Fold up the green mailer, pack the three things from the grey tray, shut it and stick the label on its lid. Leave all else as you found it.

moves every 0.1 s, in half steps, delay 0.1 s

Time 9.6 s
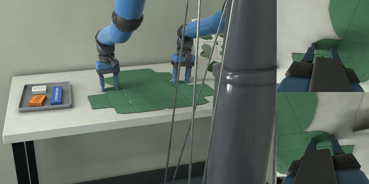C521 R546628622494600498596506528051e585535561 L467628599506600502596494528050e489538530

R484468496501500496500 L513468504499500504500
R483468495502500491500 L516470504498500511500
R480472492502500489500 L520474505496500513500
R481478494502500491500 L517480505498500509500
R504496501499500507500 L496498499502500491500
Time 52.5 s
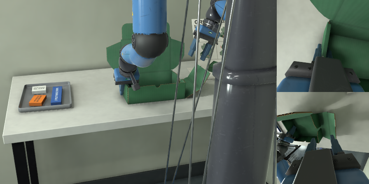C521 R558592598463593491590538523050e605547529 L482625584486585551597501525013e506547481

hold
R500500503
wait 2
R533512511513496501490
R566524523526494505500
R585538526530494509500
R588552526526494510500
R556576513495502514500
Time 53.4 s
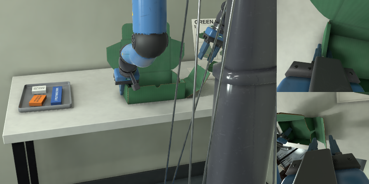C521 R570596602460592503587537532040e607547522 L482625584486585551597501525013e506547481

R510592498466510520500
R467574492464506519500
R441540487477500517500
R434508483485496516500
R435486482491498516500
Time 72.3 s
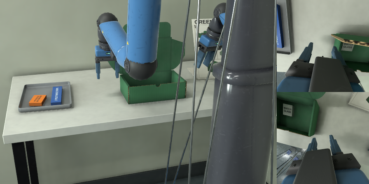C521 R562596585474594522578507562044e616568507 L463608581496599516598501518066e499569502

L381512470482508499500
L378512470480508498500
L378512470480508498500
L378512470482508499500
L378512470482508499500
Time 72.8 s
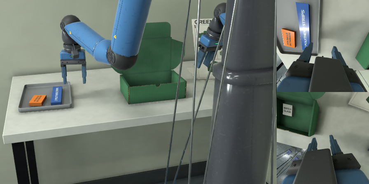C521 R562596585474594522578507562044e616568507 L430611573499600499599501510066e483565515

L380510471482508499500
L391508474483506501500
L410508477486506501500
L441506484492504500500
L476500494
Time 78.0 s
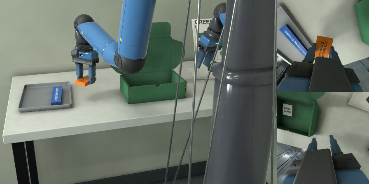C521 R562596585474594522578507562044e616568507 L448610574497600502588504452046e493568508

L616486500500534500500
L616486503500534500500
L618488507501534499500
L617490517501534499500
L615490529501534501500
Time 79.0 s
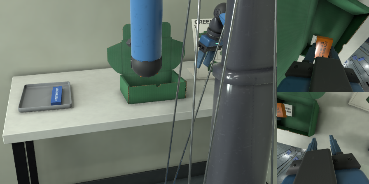C521 R562596585474594522578507562044e616568507 L509604587497600506542507409046e505569507

L568530541503522500500
L539552522503514500500
L515568508
L501574501
L500570500
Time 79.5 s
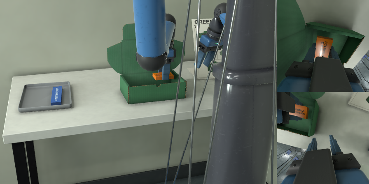C521 R562596585474594522578507562044e616568507 L524614596497600507526507404046e508567514

L500554500
L500534500
L500516500
hold
hold
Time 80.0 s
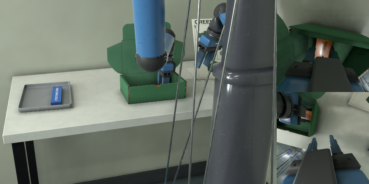C521 R562596585474594522578507562044e616568507 L524627596498600507526508404046e508567513

hold
hold
L500500500500500500512
hold
L500498500
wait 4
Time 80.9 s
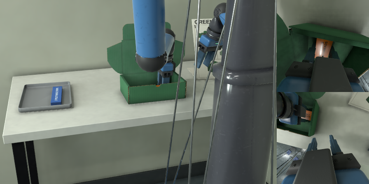C521 R562596585474594522578507562044e616568507 L524627596498600507526508404048e508567513

hold
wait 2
L500494500
L500462500
L500426500
L497406497499498499500
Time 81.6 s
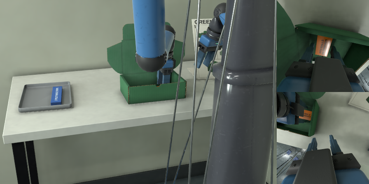C521 R562596585474594522578507562044e616568507 L524621596498600507526508404058e508567513

L487408494499494499500
L451436477499480499500
L412470457499464499500
L391490447499454499500
L386496447499452499500
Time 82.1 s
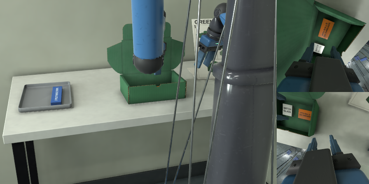C521 R562596585474594522578508562044e616568507 L511604589498600507544507410058e506568510

L385502451497452497500
L385506457496452499500
R501500501 L385512463497452500500
L383518468497452500500
L380524471497452500500
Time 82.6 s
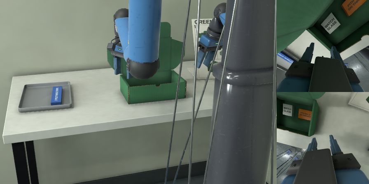C521 R562596585474594522578507562044e616568507 L480606578498600504579504438058e501569501

L377524477499454499500
L377522483499454499500
L378520491497454500500
L377518501499454501500
L377516510499454501500
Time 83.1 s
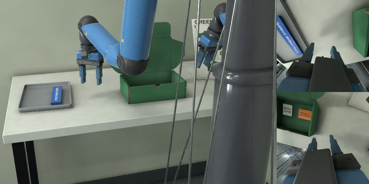C521 R562596585474594522578507562044e616568507 L447612573499600501597501477058e494568507

L378514515499456499500
L380510518499458499500
L395508517500464500500
L420506514499472501500
L458502508499484501500
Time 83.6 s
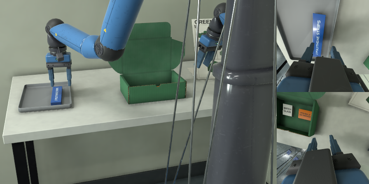C521 R562596585474594522578507562044e616568507 L416615577500600500599500514058e475560521

L486498503
L499498499501498501500
hold
L500502500500500500508
L500514500
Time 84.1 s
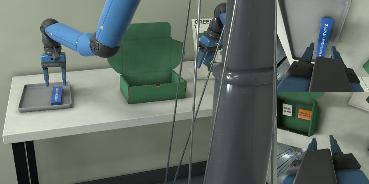C521 R562596585474594522578507562044e616568507 L413615578500600500598500519058e471558523

L500524500
L501530499
L501528499500502500500
L501528499
L501526499
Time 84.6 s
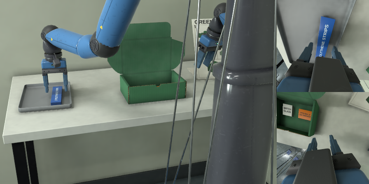C521 R562596585474594522578507562044e616568507 L413622578500600499598500518066e471558523

L501526499
L500524500
L500514500
L500504500
hold
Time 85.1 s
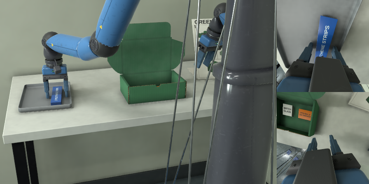C521 R562596585474594522578507562044e616568507 L413628578500600499598500518066e471558523

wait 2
L500500500500500500460
L500500500500500500460
L500498500500500500460
hold
L500500500500500500460
L500500500500500500460
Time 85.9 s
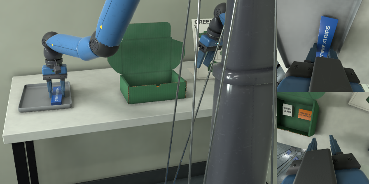C521 R562596585474594522578507562044e616568507 L413628578500600500598500518039e471558523

hold
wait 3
L501466499
L508434497500504500500
L541432491501516501500
L579446485501530501500
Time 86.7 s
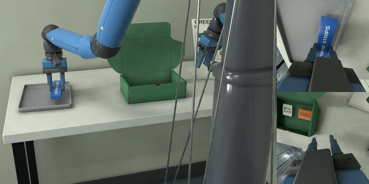C521 R562596585474594522578507562044e616568507 L415619577499600500599501516039e472559522

L604462478500542500500
L616476476500548500500
L624482477501550501500
L624484480503550500500
L622484482501550499500
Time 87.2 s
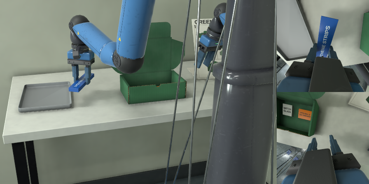C521 R562596585474594522578507562044e616568507 L444610572498600502597503475039e490567509

L624484483500552500500
L624484486501552501500
L626484490503552500500
L625486500503554500500
L622488511503556500500
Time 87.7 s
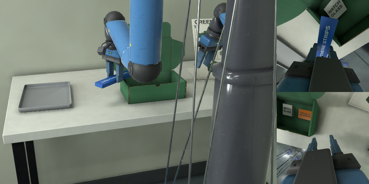C521 R562596585474594522578507562044e616568507 L478606569498600505574505433039e503570494

L620492526501556499500
L616496539501554499500
L605506545500550500500
L588522540500542500500
L552548523496526499500
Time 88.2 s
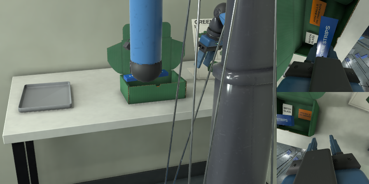C521 R562596585474594522578507562044e616568507 L508606578499600506533506406039e504570496

L520570508493510499500
L503578500494502500500
L500572500494500500500
L500554500
L500534500
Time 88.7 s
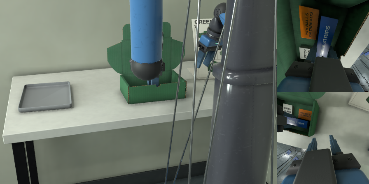C521 R562596585474594522578507562044e616568507 L512624579500600500526500403039e504569500

hold
L501502499
hold
L500500500
L500500500500500500510
L500500500500500500509
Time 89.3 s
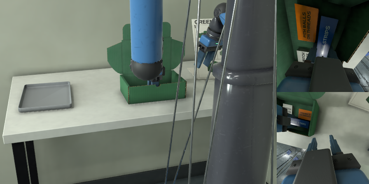C521 R562596585474594522578507562044e616568507 L512627579500600500526500403039e504569500

hold
hold
hold
hold
L500494500
L500466500
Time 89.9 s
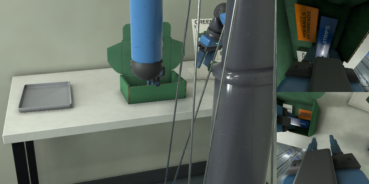C521 R562596585474594522578507562044e616568507 L512628579500600500526500403048e504569500

L500436500
L500422500503500500500
L496422499506496500500
L469432493510482495500
L437446486514466491500
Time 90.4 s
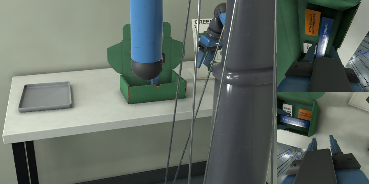C521 R562596585474594522578507562044e616568507 L512612579500600503527503404048e504569500

L414466478512454490500
L407482474509448490500
L418490480507454490500
L438494484504466493500
L467498492503480497500
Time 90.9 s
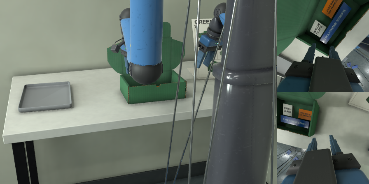C521 R562596585474594522578507562044e616568507 L491603574506599514563507422048e504570491

L491500498
hold
L500500500
B499500499
B494500489
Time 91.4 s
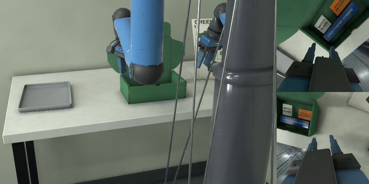C521 R562596585474594522578507562044e616568507 L487602573506598516569507428048e504570490

B486501472
B479503459
B478503457
B482502465
B491501482
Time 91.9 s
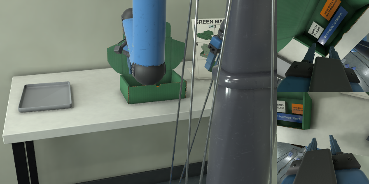C521 R573596576476594524584508554044e619568494 L498602573508599515561508421048e506570489

B490499488
B478497480
B464496468
B457496462
B457496464
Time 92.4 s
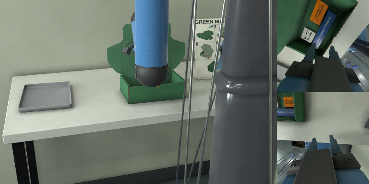C521 R583597567479594525588508546044e622568478 L508604570509599513554506416048e509570483

B467496473
B485498487
hold
hold
hold
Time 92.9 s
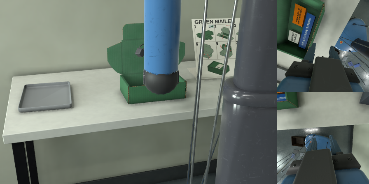C521 R594596547480594529592507539044e625568459 L519602556510598515547508412048e513570473

hold
hold
hold
hold
hold
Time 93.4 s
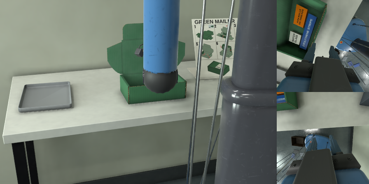C521 R594596548480594528592507539044e625568460 L519602557510598514547508412048e513570474

hold
R474504525503480500540 L471494514508494491460 B500500500
R448508548506456500540 L440484521516486482460
R428510570508442500540 L418480531521482474460
R416512583510434498540 L404478543526480469500
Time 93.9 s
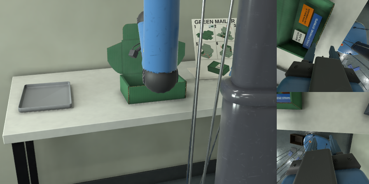C521 R588598554476594526584506553044e623569467 L513601560516597520552509415048e513570474

R412516590510428498540 L396480549527478468460
R412516590510428498532 L396482549526478469469
R412514587510428498500 L396484546526478469500
R412512585510428498500 L399486543527476468500
R413512583511430499500 L397488541527476468500
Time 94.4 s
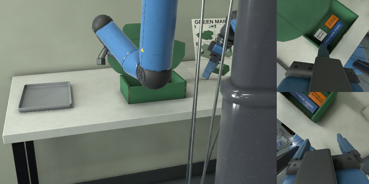C521 R565602578464592514534499594093e613567497 L485596573537580547571509430000e508569482

R417514579508432500500 L397490544527476470500
R432528551497444497500 L405492551526478472500
R449538521488458495500 L422494559521482474500
R473536503491476498500 L462494568513488482500
R493524499 L503496573507494493500
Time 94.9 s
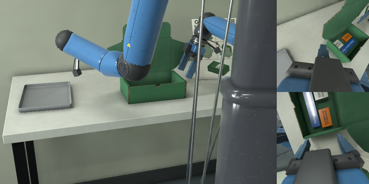C521 R544609594464593493478499597093e599552525 L459593586544554572585501447000e494566492

R504518498500500500500 L533498562
R506522497 L547500540
R506524497 L550502505
L545502471
L542504451
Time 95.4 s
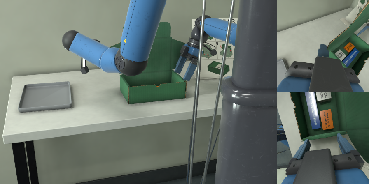C521 R543611594463592490474500597093e597550528 L465592598544550575586500450000e494565496

L543506450
L551504460
L558502469
L564502486
L567504504
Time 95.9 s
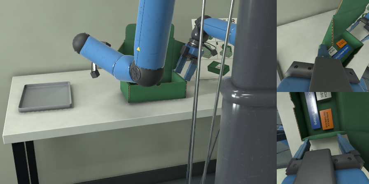C521 R543611594462592490474500597093e598550528 L477592586543550575586500450000e505569483

L562504521
L555502537
L542500552
L528502561
L510502560
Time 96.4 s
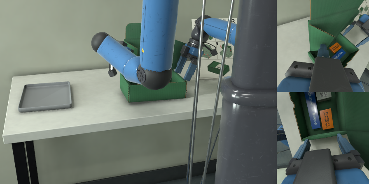C521 R543611594462592490474500597093e598550528 L492593592543550575586500450000e509569481

L497502554
L493502534
L495500517
L498500509
L499500507
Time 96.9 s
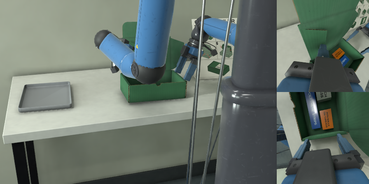C521 R543611594462592490474500597093e598550528 L492593602544550574586500449000e505568489

hold
L500502500
L508502464
L516502423
L503502405
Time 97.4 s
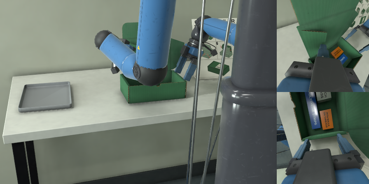C521 R543611594462592490474500597093e598550528 L494593597544550575586500449000e507569486

R504522496 L480504406499500504500
R504512496 L457510417491504522500
R506498497 L443516429481510539500
R508480497 L446520443477512549500
R510464501 L460516455478510548500
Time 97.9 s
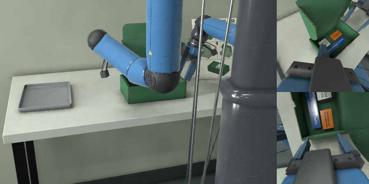C521 R544610594463593490474500597093e598550527 L485595574535564568583513445000e515570473

R508474500 L478508474487506529500
R503490500 L492502490493502510500
L499502499
L499502501500500500500
hold
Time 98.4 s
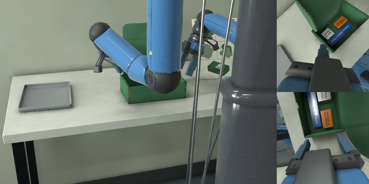C521 R545606594464593490474500597093e598551526 L481596569525575561577522441000e515570473

hold
R518484498502518515460 L498512509488520508540
R537466498504536531460 L492524520474544514540
R547460505506546541460 L489530530465558517540
R549458518506550546460 L490536532464562519540
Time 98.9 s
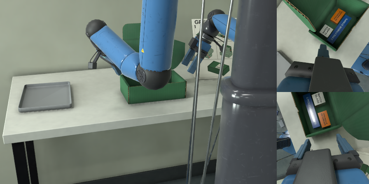C521 R550601594450586500492495600082e604556521 L479600572531584545561518423001e509570480

R547466538506554549460 L505544527465556511540
R541472559506554549460 L519548518469544504540
R529480578506552546460 L517538508483526501540
R514486589506546541465 L507524501494508500540
R485492581504530528500 L500518497499500501527
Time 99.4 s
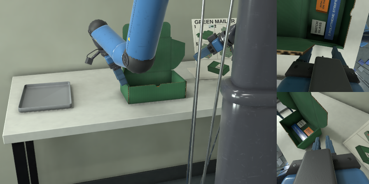C521 R559594607427560532538496593020e615563509 L481611577537593510525500403066e498565502

R456498566502514513500 L497522500
R440500545
R440502521
R457504485
R477502454
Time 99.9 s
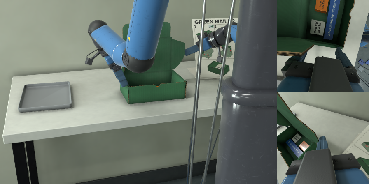C521 R548592620425550544550501586000e611559518 L481611577537592510525500403093e498564502

R487504437 L500522500
R484506434
R475506442
R464504448
R450502457
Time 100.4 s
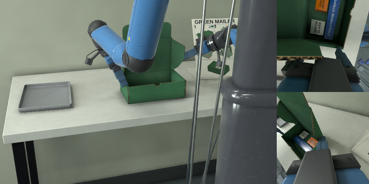C521 R545592604425550544551500586000e612565503 L481611577537592510525500403093e498564503

R439504472
R435502492
R434502507
R437502524
R444502538
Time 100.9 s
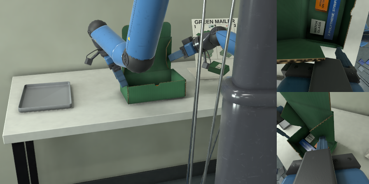C521 R529592600425550544551500586000e608565502 L481611577537592509525500403093e498564503

R461502548
R477502549
R490502534
R495502517
hold
